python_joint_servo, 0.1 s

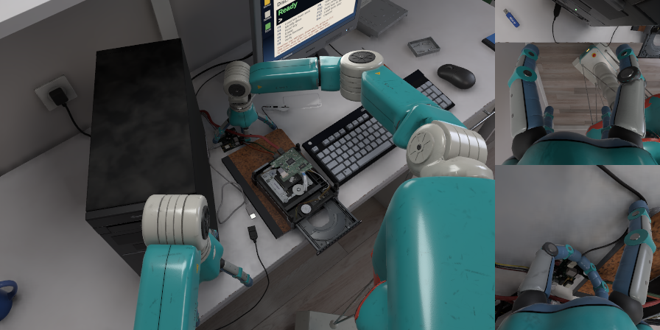R joints 30 67 -28 77 -106 85 73, 449 -538 4, -1 3 -100, -40 92 3, 0, tips 0 -2 111, 85 0 117, 0 7 111, -86 0 116. L joints 104 19 -66 79 -80 99 -6, 416 -46 276, 0 0 -100, 0 -100 0, 126, tips 0 73 123, 73 0 123, 0 -73 123, -73 0 123. Torso joints 375. Camera 269 138 937, 14 -52 -84, -99 -16 -7
right.servo_j([0.523, 1.167, -0.491, 1.341, -1.858, 1.488, 1.277])
right.gripper.move(0.000)
right.move_thumb(0.000, -0.002, 0.111)
right.move_index(0.085, 0.000, 0.117)
right.move_middle(0.000, 0.007, 0.111)
right.move_ring(-0.086, 0.000, 0.116)
left.servo_j([1.823, 0.330, -1.149, 1.386, -1.395, 1.725, -0.112])
left.gripper.move(0.126)
left.move_thumb(0.000, 0.073, 0.123)
left.move_index(0.073, 0.000, 0.123)
left.move_middle(0.000, -0.073, 0.123)
left.move_ring(-0.073, 0.000, 0.123)
torso.move(0.375)

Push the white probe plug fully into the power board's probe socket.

right.servo_j([0.531, 1.160, -0.494, 1.334, -1.860, 1.486, 1.281])
right.move_thumb(0.000, 0.000, 0.109)
right.move_index(0.083, 0.000, 0.118)
right.move_middle(0.000, 0.004, 0.108)
right.move_ring(-0.084, 0.000, 0.117)
left.servo_j([1.823, 0.330, -1.149, 1.383, -1.395, 1.725, -0.114])
